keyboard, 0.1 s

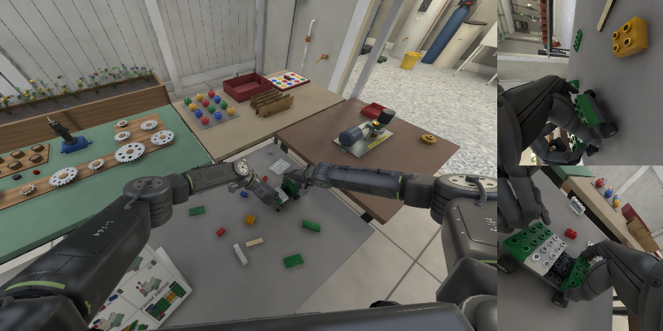R 182 626 425, 0 100 -1, -55 0 83, 57, tips 13 5 105, 20 75 105, 6 75 105, -8 36 47, -18 35 43. L 95 623 365, 51 79 34, -56 0 83, 60, tips 13 11 103, 13 -87 105, 5 -37 63, -8 -34 56, -18 -32 50. Base. Head -4 49. Camera 1432, 0 75 66, 100 0 0

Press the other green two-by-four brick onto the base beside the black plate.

R> x15 L> x1
